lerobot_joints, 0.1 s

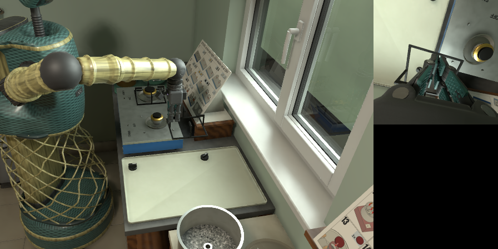R joints 126 33 58 108 -65 -72 37, 696 -81 211, 1 -1 -100, -43 90 -1, 5. Torso joints 554. Base. Camera 982 -1243 1006, -16 81 -57, 97 23 5
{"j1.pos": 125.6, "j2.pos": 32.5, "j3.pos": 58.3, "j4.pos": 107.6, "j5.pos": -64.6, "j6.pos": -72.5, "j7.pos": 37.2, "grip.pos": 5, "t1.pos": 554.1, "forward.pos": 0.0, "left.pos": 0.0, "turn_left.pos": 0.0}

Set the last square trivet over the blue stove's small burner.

{"j1.pos": 128.7, "j2.pos": 32.4, "j3.pos": 60.2, "j4.pos": 114.0, "j5.pos": -62.8, "j6.pos": -71.9, "j7.pos": 42.7, "grip.pos": 0, "t1.pos": 554.2, "forward.pos": 0.0, "left.pos": 0.0, "turn_left.pos": 0.0}
